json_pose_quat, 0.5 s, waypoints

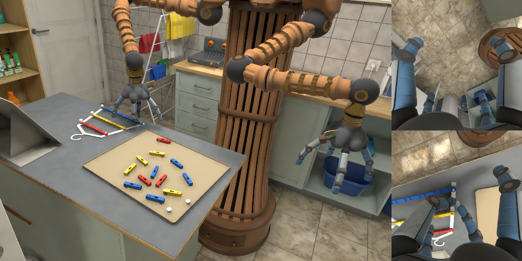R 383 -493 63, 0 -1 -100, 95 30 0, 10, tips 0 -15 178, 116 0 177, 0 15 179, -115 0 177. L 579 376 150, 0 0 -100, 0 -100 0, 195, tips 0 110 179, 110 0 179, 0 -110 179, -110 0 179. Base. Camera 1440 141 704, -83 -25 -50, -32 94 6
{"right": {"position": [0.383, -0.493, 0.063], "rotation": [0.003, 0.592, 0.806, -0.001], "gripper": 0.010, "thumb": [0.000, -0.015, 0.178], "index": [0.116, 0.000, 0.177], "middle": [0.000, 0.015, 0.179], "ring": [-0.115, 0.000, 0.177]}, "left": {"position": [0.579, 0.376, 0.150], "rotation": [0.000, -1.000, 0.000, 0.001], "gripper": 0.195, "thumb": [0.000, 0.110, 0.179], "index": [0.110, 0.000, 0.179], "middle": [0.000, -0.110, 0.179], "ring": [-0.110, 0.000, 0.179]}, "base": [0.000, 0.000, 0.000]}

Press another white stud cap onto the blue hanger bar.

{"right": {"position": [0.355, -0.488, 0.053], "rotation": [-0.003, 0.670, 0.742, 0.000], "gripper": 0.000, "thumb": [0.000, -0.006, 0.173], "index": [0.115, 0.000, 0.177], "middle": [0.000, 0.000, 0.170]}, "left": {"position": [0.580, 0.377, 0.150]}}
